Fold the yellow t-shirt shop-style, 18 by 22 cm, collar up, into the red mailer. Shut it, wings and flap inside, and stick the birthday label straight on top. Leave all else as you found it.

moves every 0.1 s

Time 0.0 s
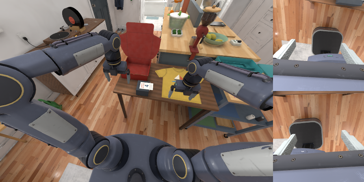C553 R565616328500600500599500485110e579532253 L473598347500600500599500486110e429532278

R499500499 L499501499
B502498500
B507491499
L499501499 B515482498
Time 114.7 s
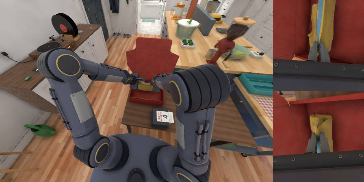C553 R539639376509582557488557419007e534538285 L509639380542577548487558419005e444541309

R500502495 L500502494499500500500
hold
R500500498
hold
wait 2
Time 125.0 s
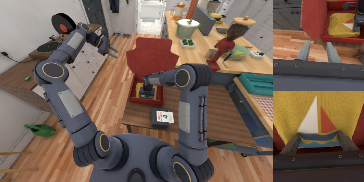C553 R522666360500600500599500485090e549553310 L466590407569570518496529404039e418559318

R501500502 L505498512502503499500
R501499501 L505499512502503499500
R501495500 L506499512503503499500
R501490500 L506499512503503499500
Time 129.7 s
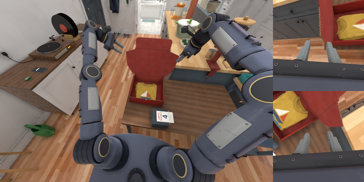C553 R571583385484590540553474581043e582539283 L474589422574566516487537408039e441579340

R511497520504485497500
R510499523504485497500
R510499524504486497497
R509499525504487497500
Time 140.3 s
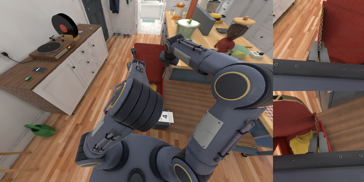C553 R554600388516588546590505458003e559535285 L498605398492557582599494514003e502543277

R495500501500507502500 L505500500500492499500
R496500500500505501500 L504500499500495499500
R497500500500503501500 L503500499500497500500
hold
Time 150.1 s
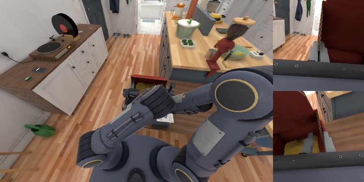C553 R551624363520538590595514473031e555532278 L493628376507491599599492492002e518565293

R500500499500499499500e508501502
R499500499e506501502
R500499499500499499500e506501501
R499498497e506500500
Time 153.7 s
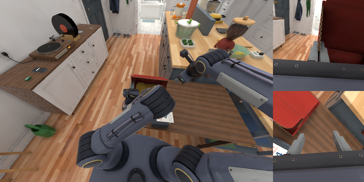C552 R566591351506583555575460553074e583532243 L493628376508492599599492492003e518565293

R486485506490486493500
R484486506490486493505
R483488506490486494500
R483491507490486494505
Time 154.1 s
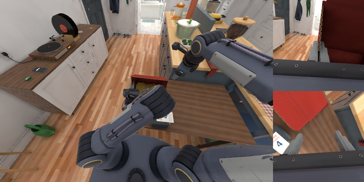C552 R559586354504590543557463573084e577530252 L493628376508492599599492492002e518565293

R482494507490486493500
R481496507491486493500
R479498507493488495500e481499521
R478500507494489497503e481500519
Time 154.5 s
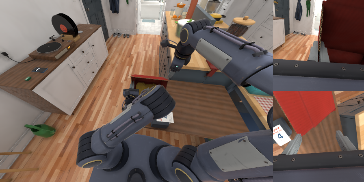C553 R551584358504595532539469587087e569529262 L493628376508492599599492492002e518565293

R474500507495489498500
R473501507495490498500
R472502507496490498500
R475502507496491498503
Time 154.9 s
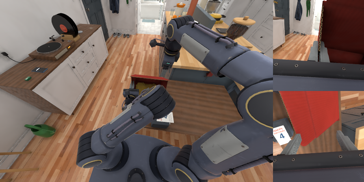C553 R540585361503597525524475594090e562530271 L493628376508492599599492492002e518565293

R477502506497492498500
R481502504498494499500
R485501503498496499500
R490501502498497499500
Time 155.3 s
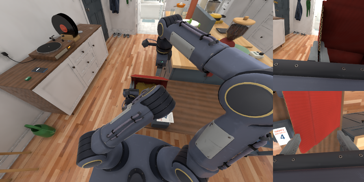C553 R532586363503598521515479596090e557531276 L493628376508492599599492492002e518565293

R494500500
R498499499
hold
hold
R500502501
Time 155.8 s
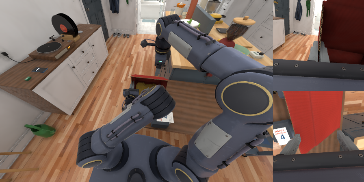C553 R531586363503598521514479597090e556532277 L493628376508492599599492492002e518565293

R500504502
R500507503
R500509503
R500511502
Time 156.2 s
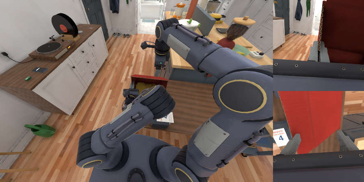C553 R532590365503598521514479597090e556532279 L493628376508492599599492492002e518565293

R500512501
R500511499
R499510497
R499510494
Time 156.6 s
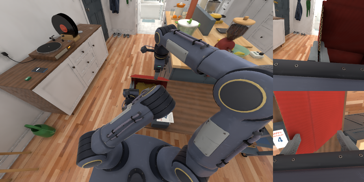C553 R532595364503598521514479597090e556532279 L493628376508492599599492492002e518565293

R498511493
R499513493 L499499500
R499514494
R499514496501500500500
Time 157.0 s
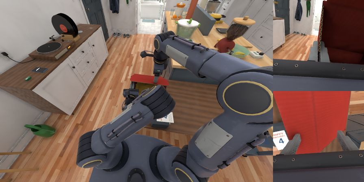C553 R531600362503598520514480597090e557532277 L493628376507491599599492492003e519565293

R499514498
R499515499
R500516499 L499498499500500500500
R500514498
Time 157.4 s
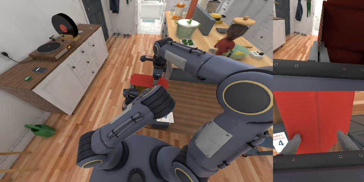C553 R531605361503598520514480597090e557532278 L493628376507491599599493492003e519565293

R499512497
R499509497 L500499499
R499506497
hold
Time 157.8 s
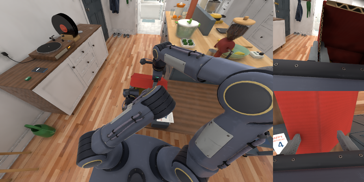C553 R531608360503598521514479597090e557532277 L493628376507491599599493492003e519565293

hold
hold
R500503499
R500504500
R500506500
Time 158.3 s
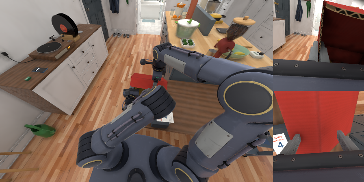C553 R531609360503598521514479597090e557532277 L493628376507491599599493492003e519565293

R499507500
R500507500 L499499499
R500507501
R500507501
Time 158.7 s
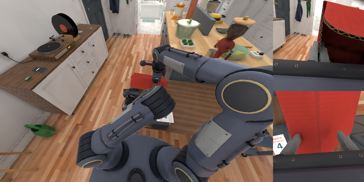C553 R531611361502598521514479597090e557532278 L493628376507491599599493492003e519565293

R500507502
R500507502
R500507503501500499497
R501506503501500499497
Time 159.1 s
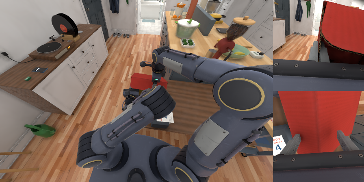C553 R531614362503598521514479597089e557532279 L493628376507491599599493492003e519565293

R501505503
R501505503
R500505503
hold
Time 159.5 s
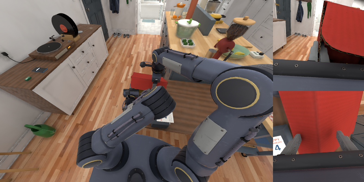C553 R531615362503598520514480597087e556533281 L493628376506490599600493493003e519566293

hold
R501503502
hold
R501502502 L500499498499501499500
L500498498500501498500
R501501502501501500500 L500498498502501498500
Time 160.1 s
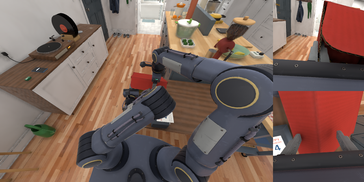C553 R531615362502598520514480597087e556533281 L493628376506489599600493493003e519566293

R500501502 L501498498503502498500
R500500502 L501498498503502499500
R499499501501500499496 L501498497504501499500
R499499501 L501498497505501498500
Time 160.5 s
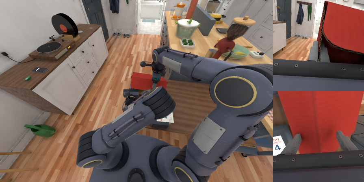C553 R532615363503598519514481597087e556533281 L493628376505486599600493494003e520568294

R499500502 L501498498505502498500
L501498498504502499500
R500500502501500500497 L502498498503502499500
R500501502
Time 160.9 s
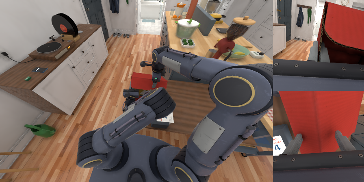C553 R532615363503598519514481597081e556533282 L493628376505483598599493493003e521570295

R500501502501500500497
R499501502
R499501502502500500497 L502499497501502499507
R499501502
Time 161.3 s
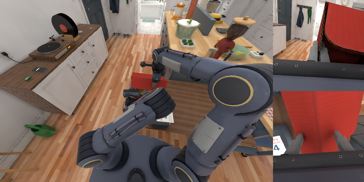C553 R532615363503598519514481597076e556534282 L493628376505483598600492493003e521570295

R499501502502501500497
R499501502503501500500
R499501502503500500497
R499501502
